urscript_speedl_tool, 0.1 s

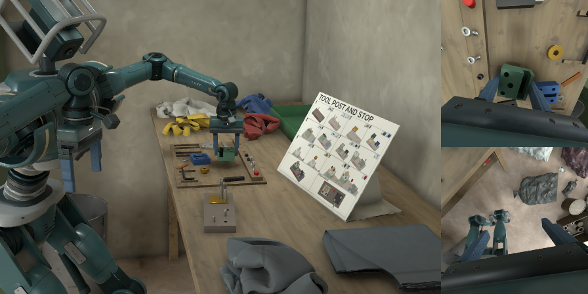R -290 460 1147, 0 100 0, -25 0 -97, 110. L 22 658 1869, 0 100 1, -100 0 3, 58. Base. Camera 1519, 0 32 95, 100 0 0

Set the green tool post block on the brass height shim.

speedl(in_tool([0.000, 0.000, 0.000, 0.00, 0.00, 0.00]), a=5) # right
rq_move(0) # right
speedl(in_tool([0.245, 0.011, -0.068, -0.02, 0.07, -0.06]), a=5) # left
rq_move(144) # left
set_base([0.000, 0.000, 0.00])
